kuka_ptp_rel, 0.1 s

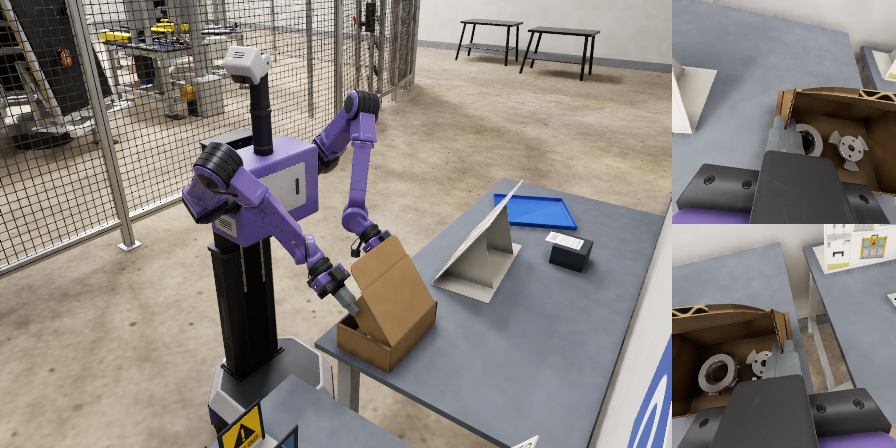R joints 138 19 27 130 -135 -59 153, 534 -136 929, 82 5 -57, 6 -100 0, 2. L joints 143 -3 29 127 -120 -58 166, 522 98 930, 82 5 -57, 6 -100 0, 2. Torso joints 713. Base. Camera 1171 -939 1733, -58 66 -47, 75 66 0

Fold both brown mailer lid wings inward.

R: GRIP(0.1)
L: GRIP(0.0)
